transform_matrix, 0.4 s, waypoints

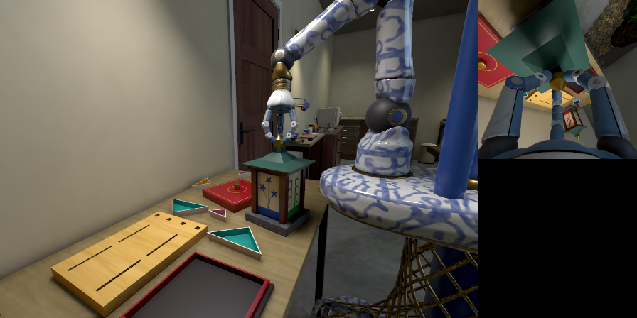R 341 142 270, -7 27 -96, -29 91 28, 24, tips 0 -19 147, 17 10 146, -19 11 146. Base. Camera 126 775 364, 48 -84 -23, -87 -49 -3
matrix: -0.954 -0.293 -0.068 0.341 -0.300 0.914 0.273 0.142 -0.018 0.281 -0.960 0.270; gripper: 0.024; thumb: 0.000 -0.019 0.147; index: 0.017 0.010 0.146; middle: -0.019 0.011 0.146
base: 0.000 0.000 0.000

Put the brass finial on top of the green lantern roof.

matrix: -0.954 -0.293 -0.068 0.341 -0.300 0.914 0.273 0.143 -0.018 0.280 -0.960 0.262; gripper: 0.009; thumb: 0.000 -0.007 0.141; index: 0.002 0.001 0.139; middle: -0.003 0.002 0.139
